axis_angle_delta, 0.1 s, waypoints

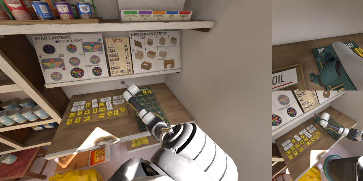R 576 -484 61, 44 16 -88, 36 -93 2, 23, tips 15 20 124, 15 73 125, 7 43 74, -10 40 66, -21 39 60. Base. Head -45 40. Camera 52 -65 660, 54 -54 -65, -71 -71 0

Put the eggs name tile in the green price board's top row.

position: 1.9 1.2 -0.2; rotation: -0.03 -0.03 1.00 5.0; gripper: 2.3; thumb: 0.0 0.1 0.0; index: 0.0 -0.1 0.0; middle: 0.0 0.0 0.0; ring: 0.0 0.0 -0.1; little: 0.0 0.0 -0.1
base: 0.0 0.0 0.0
head: 0.5 0.1
